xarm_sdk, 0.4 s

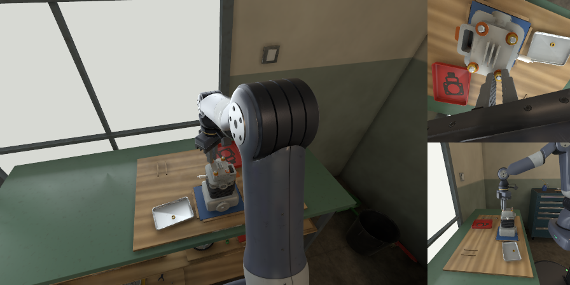R 527 16 235, -1 0 -100, -58 82 0, 12. Base. Camera 23 133 757, 73 -18 -65, -24 -97 0
arm.set_servo_cartesian([527.1, 16.1, 235.3, 179.8, -0.3, -144.7])
arm.set_gripper_position(93)
base.move(0.0, 0.0, 0.0)

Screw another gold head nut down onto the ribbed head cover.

arm.set_servo_cartesian([527.6, 15.7, 235.8, 180.1, -0.1, -200.5])
arm.set_gripper_position(0)
